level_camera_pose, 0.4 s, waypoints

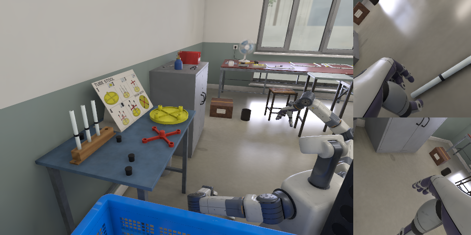R 736 577 1240, 0 100 0, -33 0 94, 96, tips 15 -12 123, 21 106 124, 4 106 125, -13 107 122, -28 104 102. L 275 1180 1096, -1 100 0, -51 0 -86, 25, tips 15 -19 124, 15 -74 125, 6 -43 74, -10 -40 66, -21 -39 60. Base. Camera 1273, 0 41 91, 100 -1 0
R684644560500600500467500594096t500500500i500500500m500500500r500500500l500500500 L569795524499600500449500414025t500500500i500500500m500500500r500500500l500500500 B500500500

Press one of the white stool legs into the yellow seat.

L566807533500600500450500413025r499500500
